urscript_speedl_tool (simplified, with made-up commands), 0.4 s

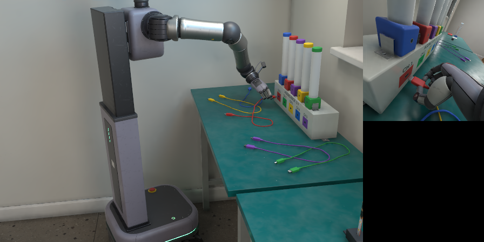R 387 615 1718, 53 85 4, 12 -3 -99, 6, tips 15 25 90, 15 51 91, 6 37 55, -8 36 49. Base. Camera 653, -2 38 92, 100 5 0

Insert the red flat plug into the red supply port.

speedl(in_tool([0.011, 0.002, 0.008, 0.03, -0.01, 0.05]), a=5)
rq_move(247)
set_thumb([0.000, 0.000, 0.000])
set_index([0.000, 0.000, 0.000])
set_middle([0.000, 0.000, 0.000])
set_ring([0.000, 0.000, 0.000])
set_base([0.000, 0.000, 0.000])
